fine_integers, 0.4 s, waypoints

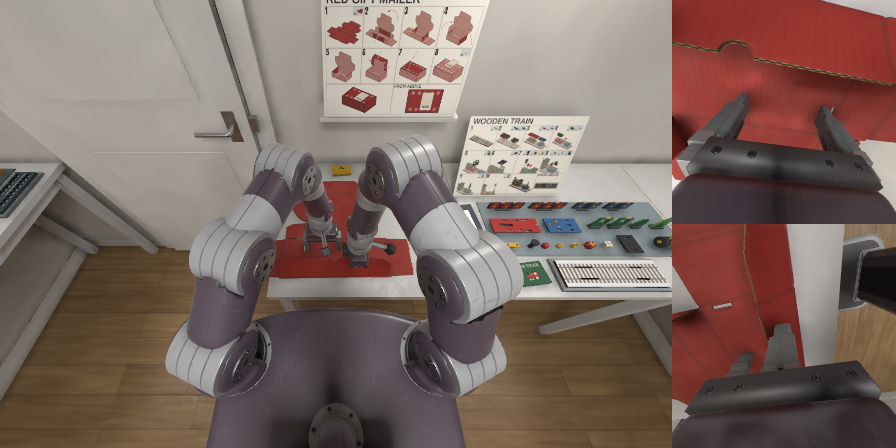R 340 -65 55, -2 0 -100, -100 0 2, 0. L 425 45 15, 0 0 -100, 0 100 0, 94. Base. Head 0 57. Camera 8 0 808, 54 0 -84, 0 -100 0
33989,-6500,5456,22176,-22104,-179,0,42468,4549,1476,-55,31375,-8,9371,0,0,0,-5,10002

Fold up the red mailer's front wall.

34259,-6765,5231,22149,-22139,-37,0,42276,4674,238,118,31423,8,9400,6,3,-2,-4,9997
